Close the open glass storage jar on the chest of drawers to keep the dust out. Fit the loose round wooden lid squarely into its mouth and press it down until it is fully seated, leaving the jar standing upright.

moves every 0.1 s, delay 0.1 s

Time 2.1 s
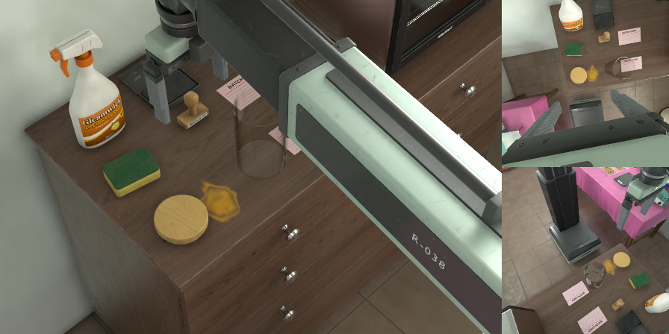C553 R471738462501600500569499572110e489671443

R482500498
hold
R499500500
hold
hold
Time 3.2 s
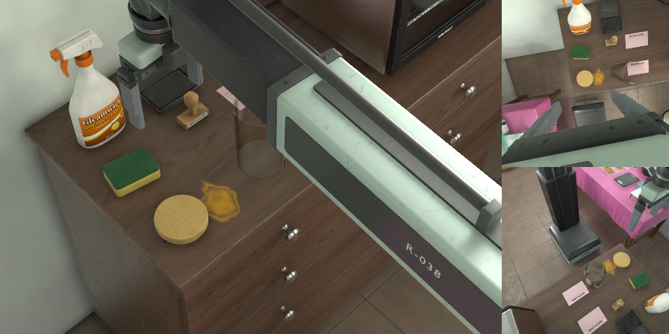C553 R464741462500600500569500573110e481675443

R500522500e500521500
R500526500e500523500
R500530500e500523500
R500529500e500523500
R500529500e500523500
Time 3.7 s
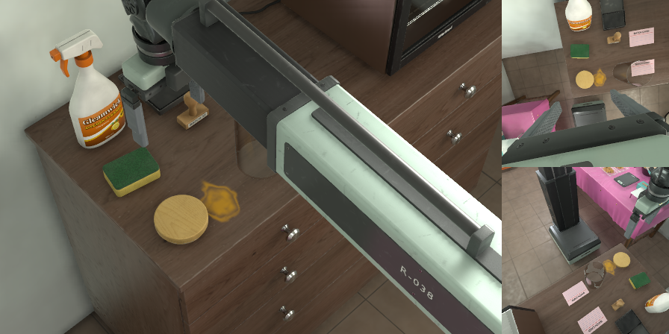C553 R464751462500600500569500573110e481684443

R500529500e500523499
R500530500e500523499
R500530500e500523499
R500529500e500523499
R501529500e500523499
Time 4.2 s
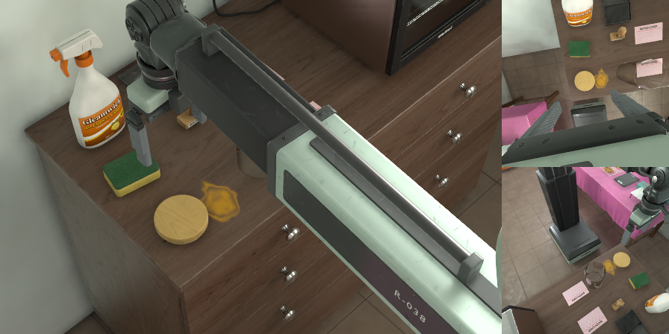C553 R464764462500600500569500573110e481697443

R501529500e500522499
R500529500e500523500
R500530500e500523500
R500530500e500523499
R500530500e500523499
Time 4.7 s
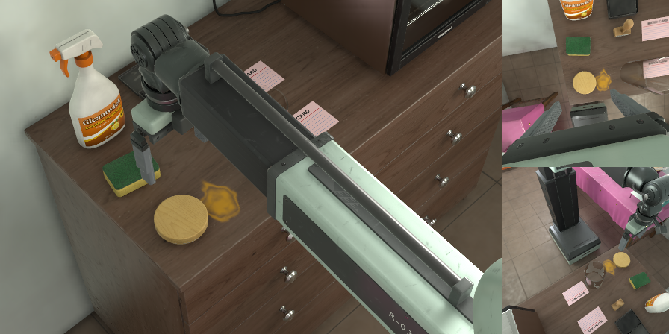C553 R464778462500600500569500573110e481712443

R500529500e500523499
R500529500e500522499
R500530500e500523499
R500529500e500523499
R500529500e500523499
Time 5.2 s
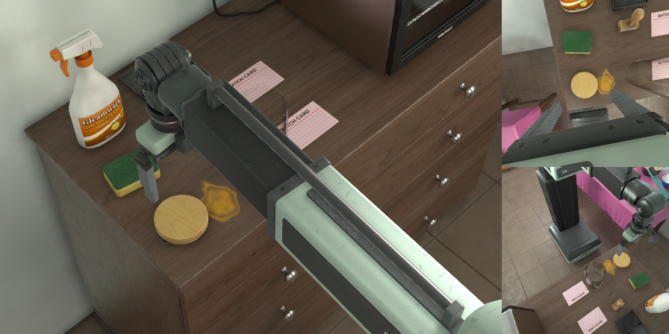C553 R464789462500600500569500573110e481722443

R500529500e500523499
R500529500e500523499
R500529500e500523499
R500529500e500523499
R500529500e500523499
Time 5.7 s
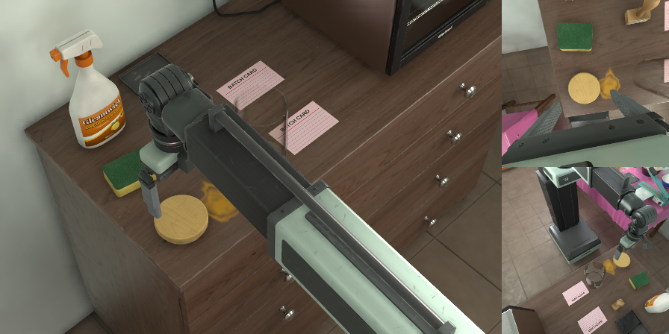C553 R464803462500600500569500573110e481737443

R500526500e500523499
R500522500e500522499
R500516500e500516499
R500509500e500509499
hold
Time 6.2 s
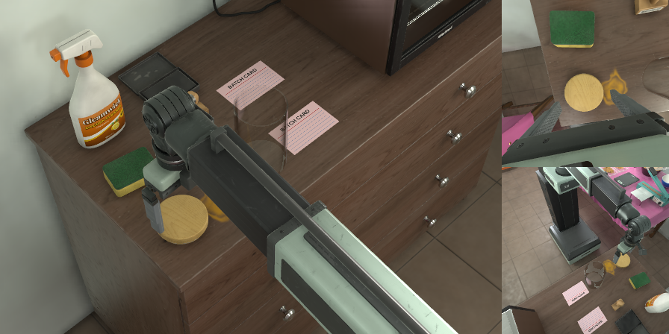C553 R464813462500600500569500573110e481746443

hold
hold
hold
R498500501
R496500503
hold
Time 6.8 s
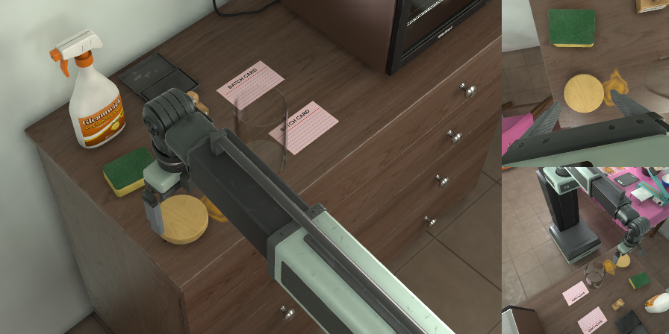C553 R464813462500600500569500573110e480746444

R498500501
hold
R500500500
hold
hold
hold
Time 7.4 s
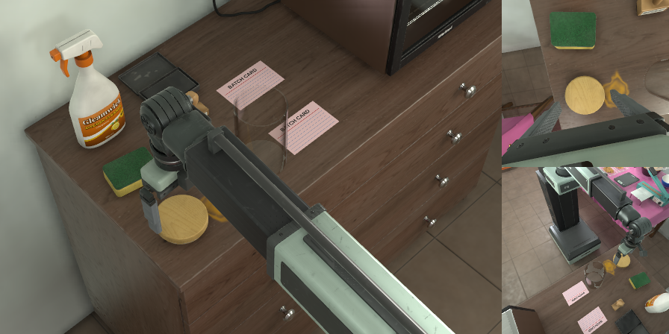C553 R463813463500600500569500573110e480746444

R500503500
R500509500e500510499
R500517500e500517499
R500521500e500521499
R500519500e500519499
R500511500e500511499
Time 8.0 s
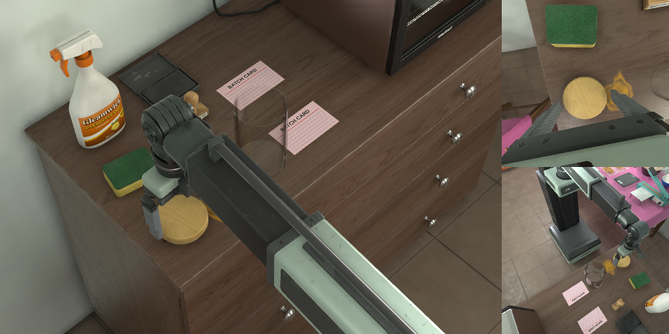C553 R463821463500600500569500573110e480754444

hold
hold
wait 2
R500500500500500500460
R500500500500500500460
R500500500500500500460
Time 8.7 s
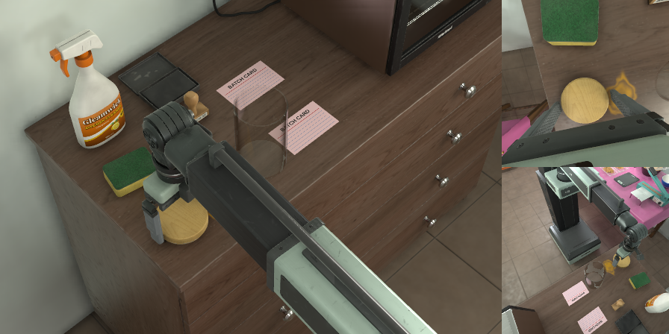C553 R463822463500600500569500573110e480755444

hold
R500500500500500500490
R500500500500500500490
R500500500500500500490
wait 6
R500497500e500497499
R500491500e500491499
R500484500e500484499
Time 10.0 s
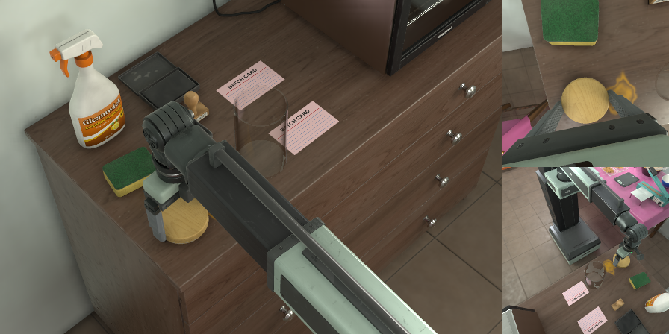C553 R463822463500600500569500573098e480754444

R501478500e500480499
R501474500e500477499
R500469500e500477499
R500470500e500477499
R500470500e500477499
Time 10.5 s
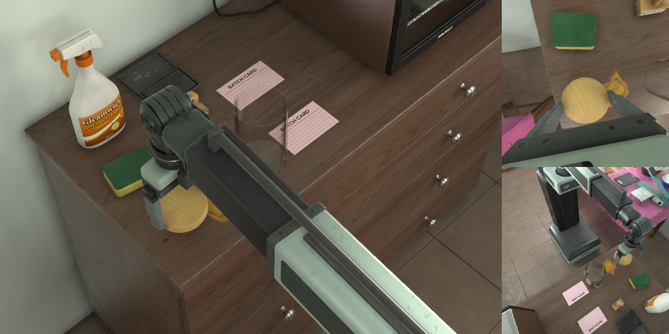C553 R463810463500600500569500573098e480742444

R500469500e500477499
R500470500e500477499
R500471500e500477499
R500470500e500477499
R500471500e500477499
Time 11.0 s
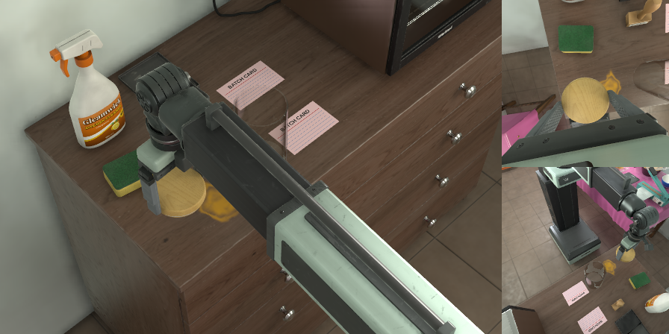C553 R463798463500600500569500573098e480729444

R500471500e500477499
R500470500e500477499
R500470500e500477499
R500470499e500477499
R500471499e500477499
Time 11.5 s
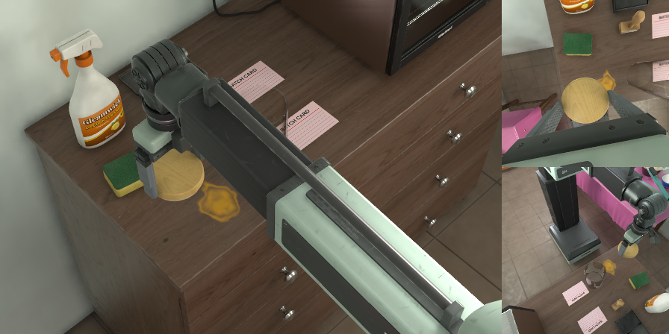C553 R463785463500600500569500573098e480717444

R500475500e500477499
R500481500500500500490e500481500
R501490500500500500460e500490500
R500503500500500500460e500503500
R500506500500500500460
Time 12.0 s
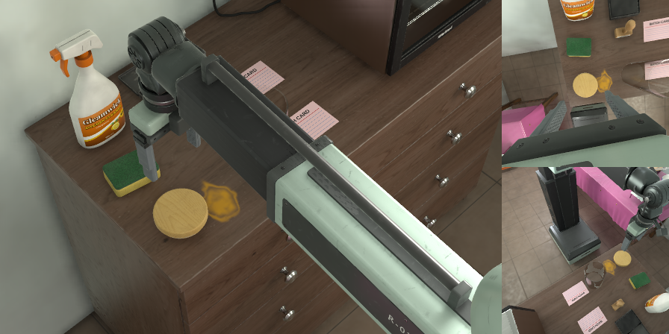C553 R463776463500600500569500573073e480709444

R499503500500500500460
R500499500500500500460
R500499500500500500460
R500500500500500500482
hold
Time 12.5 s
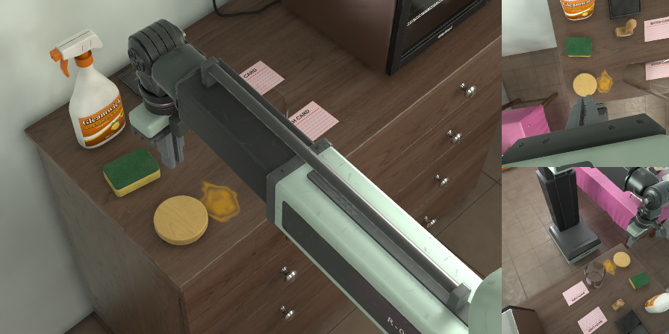C553 R463778463500600500569500573006e480711444

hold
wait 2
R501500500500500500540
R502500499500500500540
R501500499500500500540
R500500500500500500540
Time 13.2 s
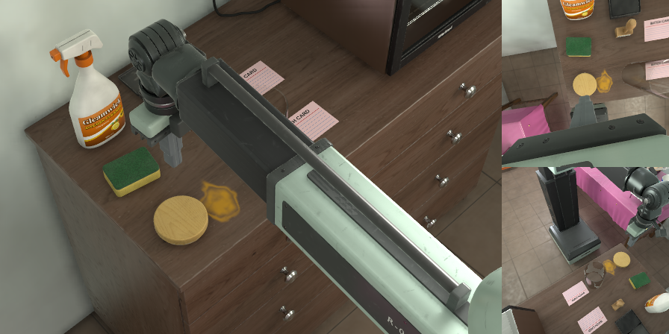C553 R463778462500600500569500573000e480711443

R500500500500500500540
R500500500500500500540
R500500500500500500540
R500500500500500500534
hold
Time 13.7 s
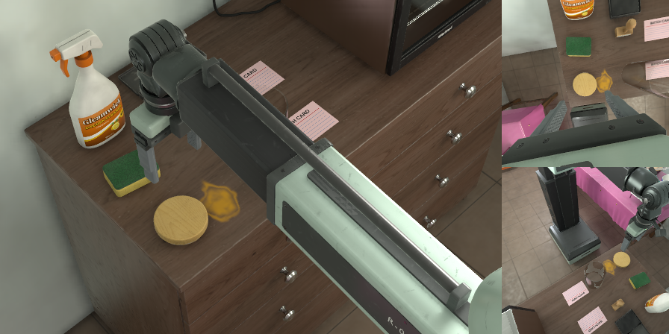C553 R463778462500600500569500573102e480711444

hold
hold
R500503500e500503500
R500509500e500510500
R500517500e500517500
R500523500e500521500
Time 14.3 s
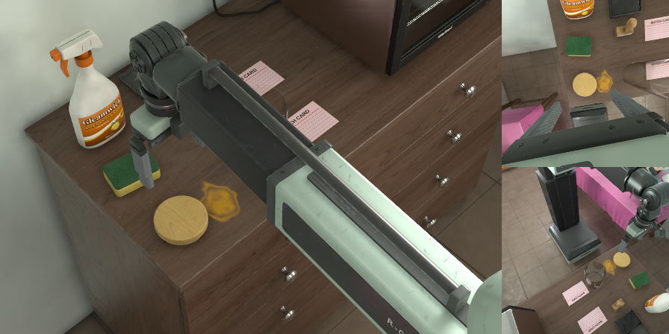C553 R463780462500600500569500573110e480714444

R500528500e500523500
R500529500e500523500
R500530500e500523500
R500530500e500523500
R500529500e500523500
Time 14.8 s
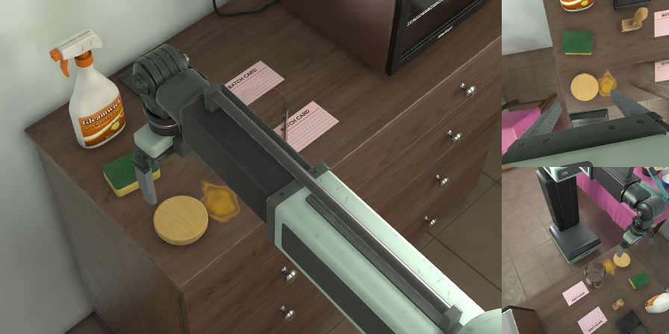C553 R463791462500600500569500573110e480724444

R500529500e500523500
R500528500e500523500
R500529500e500523500
R500529500e500523500
R500528500e500523500
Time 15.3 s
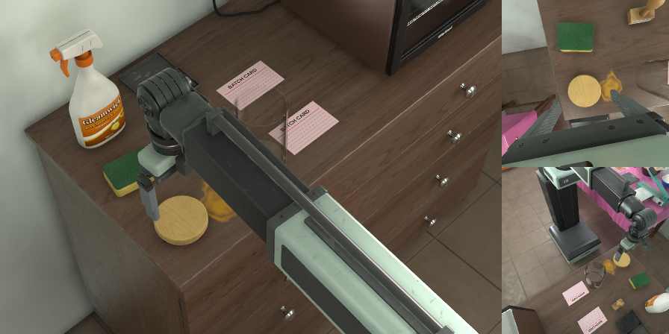C553 R463804462500600500569500573110e480737444

R500524500e500523500
R500517500e500517500
hold
hold
hold
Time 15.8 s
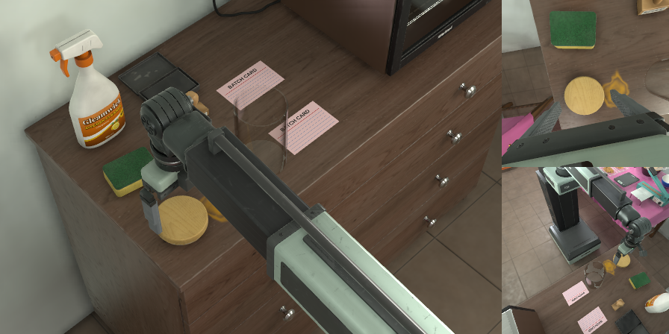C553 R463814462500600500569500573110e480747444

hold
hold
R500502500
R500509500e500509500
R500517500e500517500
R500522500e500521500
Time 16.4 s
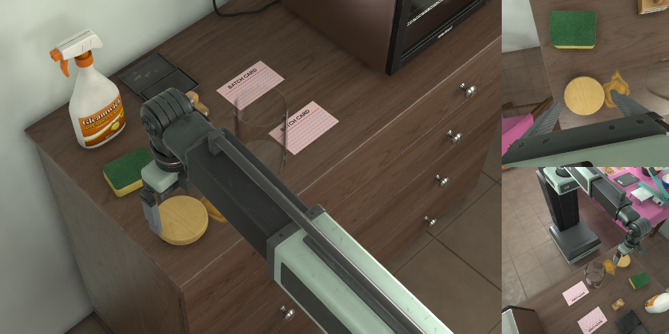C553 R463816462500600500569500573110e480750444

R500520500e500520500
R500513500e500514500
hold
hold
hold
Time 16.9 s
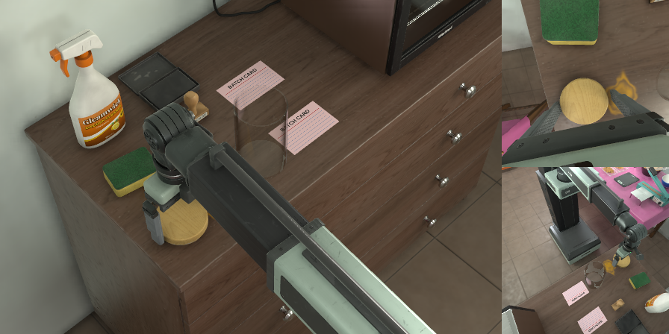C553 R463823462500600500569500573110e480756444

hold
R500500500500500500460
R500500500500500500460
R500500500500500500460
R500500500500500500460
R501500500500500500490
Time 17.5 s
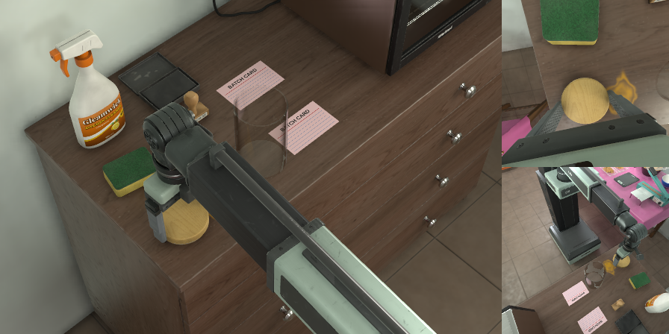C553 R463823462500600500569500573097e480756444

R501500500500500500490
R500500500500500500490
R500500500
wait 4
R500499500
R500495500e500495500
R500489500e500490500
R500483500e499483500
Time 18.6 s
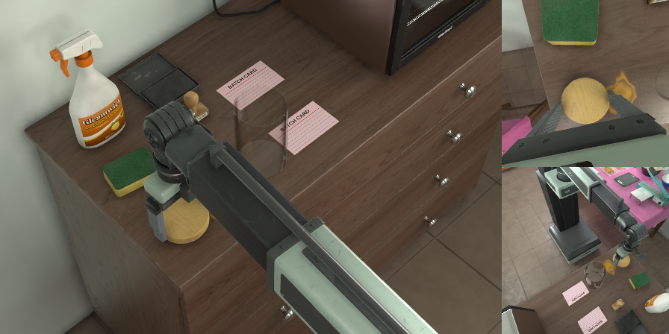C553 R463821462500600500569500573097e480754444

R500477500e500479500
R500472500e500477500
R500469500e500476499
R500471500e500477500
R500470500e500477499
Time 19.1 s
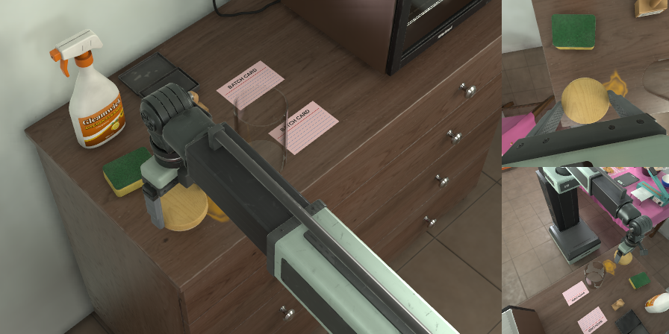C553 R463809462500600500569500573097e480742444

R500470500e500477499
R500470500e500477499
R500470500e500477499
R500469499e500477499
R500470499e500477499
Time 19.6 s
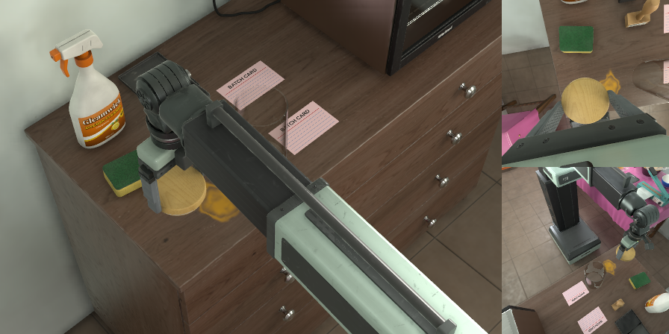C553 R463798462500600500569500573097e480732444

R500470500e500477500
R500470500e500478500
R501471500e500477500
R501470500e500477500
R500472500e500478500
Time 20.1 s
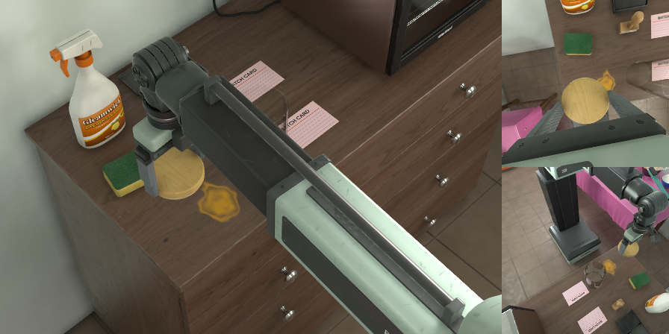C553 R463784462500600500569500573097e480717444

R500477500e499477500
R500483500e499484500
hold
hold
hold
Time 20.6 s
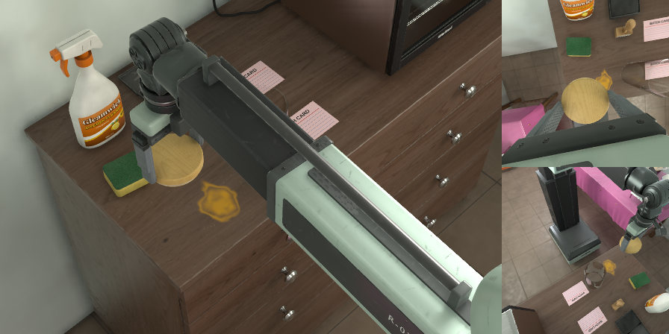C553 R463777462500600500569500573097e480710444

hold
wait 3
R509500509500502500500
R519500520500504500500
R529500529500506500500
R533500533500508499500
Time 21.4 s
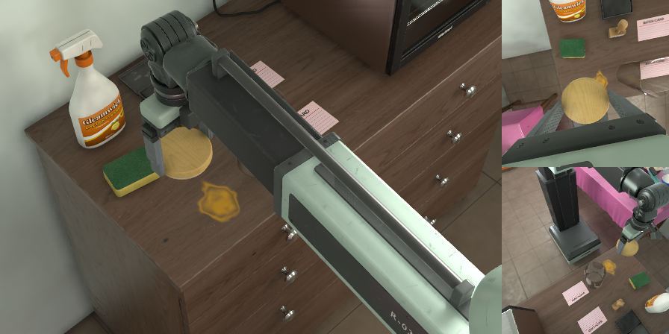C553 R470777469500600500572501569097e486710450

R535500535501508499500
R536500536501508500500
R536500535500508500500
R535500535500508499500
R534500535501508499500
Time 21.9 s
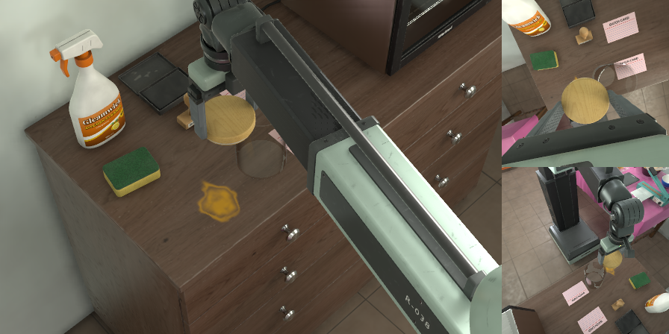C553 R489777488500600499582500558097e501710467

R534500534501507500500
R527500527501506500500
R517500517
R507500507500502499500
hold
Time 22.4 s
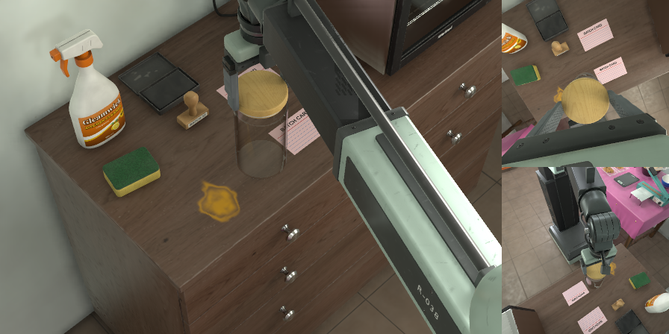C553 R500777500500600500587500550097e511710477

R500500500500500500500
hold
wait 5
R500501500
R500502500
R500502500
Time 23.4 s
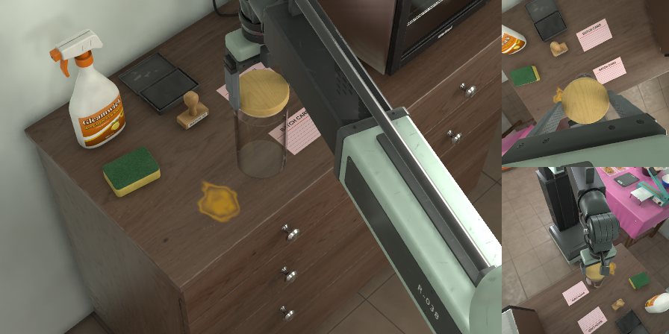C553 R500777500500600500587500550097e511710477

R500502500
R500503500
R500504500
R500504500
R500504500
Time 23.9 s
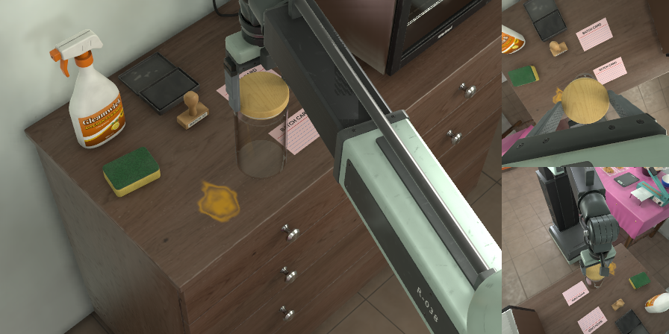C553 R500779500500600500587500550097e511712477

R500505500
R500505500
R501505500
R501505500
R500505500
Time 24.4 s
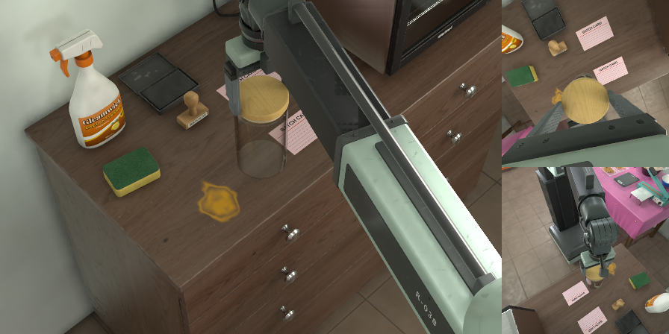C553 R500782500500600500587500550097e511715477

R500505500
R500505500
R500505500
R500504500
R500500501
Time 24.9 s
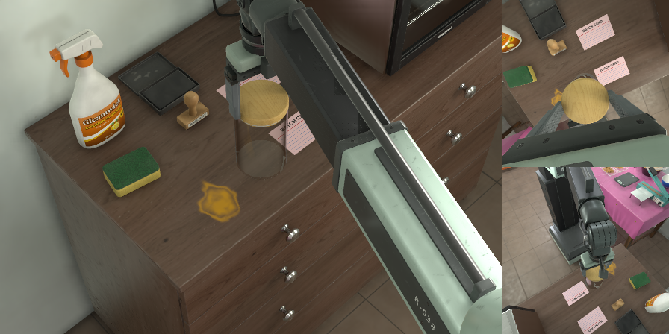C553 R500784500500600500587500550097e511717477

R500500501
hold
hold
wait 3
R500499500
hold
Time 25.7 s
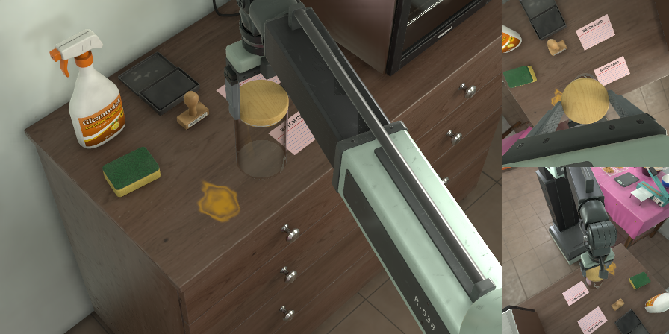C553 R500784500500600500586500550097e511717477

hold
hold
R500499500500500500513
hold
hold
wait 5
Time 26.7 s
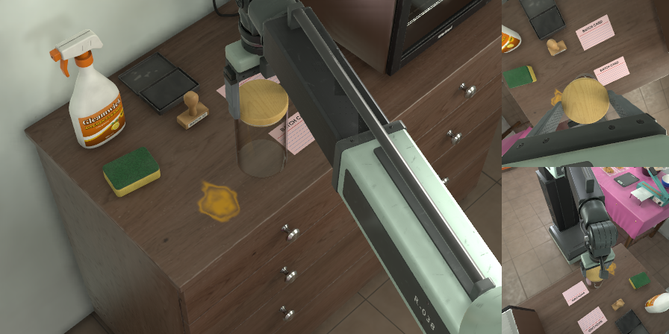C553 R500784500500600500587500550106e511717477

hold
hold
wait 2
R500498500
R500492500e501492500
R501483500e501484500
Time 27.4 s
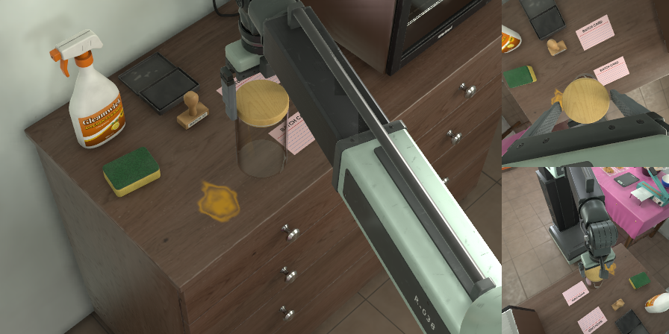C553 R500783500500600500587500550110e511716477

R501476500e501478500
R500471500e501476500
R500469500e501477500
R500471500e501477499
R500470500e501477499
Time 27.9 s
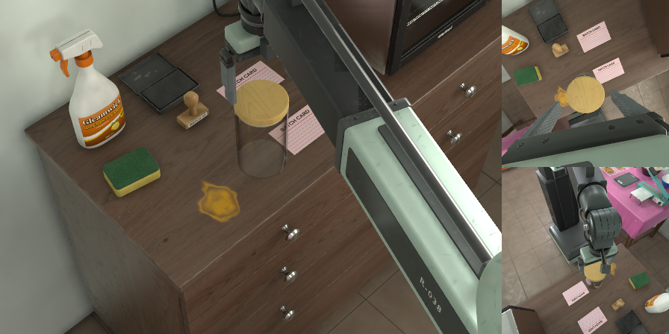C553 R500772500500600500587500550110e511706477

R500471500e500477500
R500476499e501477500
R500484499e501484500
hold
hold
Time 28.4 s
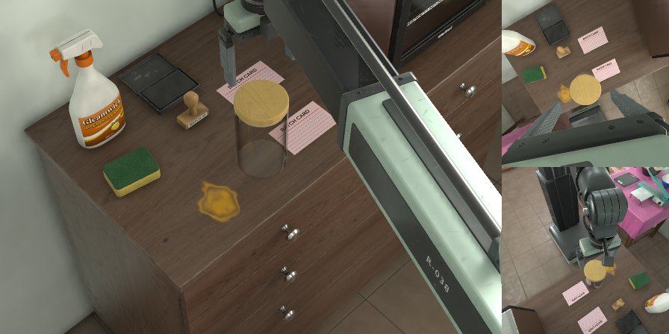C553 R500761500500600500587500550110e511694477

hold
hold
hold
hold
hold
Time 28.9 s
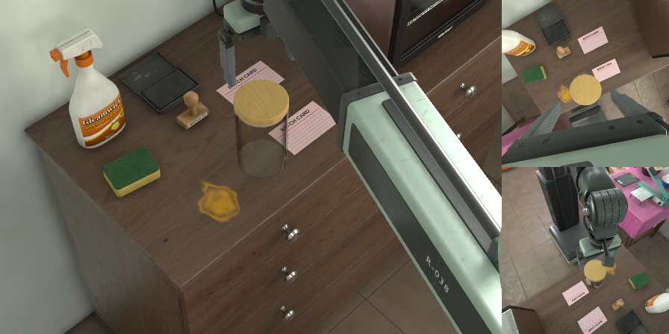C553 R500761500500600500587500550110e511694477

hold
hold
hold
hold
hold
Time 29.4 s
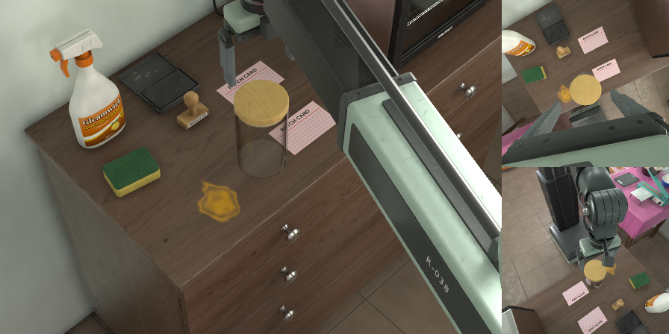C553 R500761500500600500587500550110e511694477

done
